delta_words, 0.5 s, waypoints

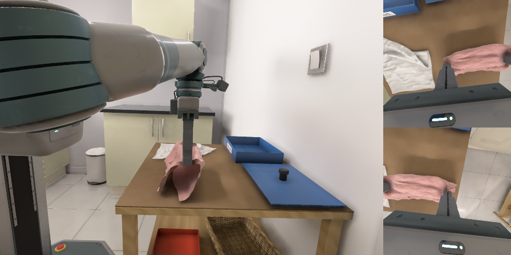R -5 178 491, 1 100 0, 0 0 -100, 2. L -6 178 682, 1 100 0, 1 0 -100, 2. Base. Camera 278, 1 18 98, 100 -4 0

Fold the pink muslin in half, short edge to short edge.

R left 105 up 52 near 1 ccw 1 tipleft 1 close 2 L left 105 up 52 near 1 tipleft 1 close 2 B500500500
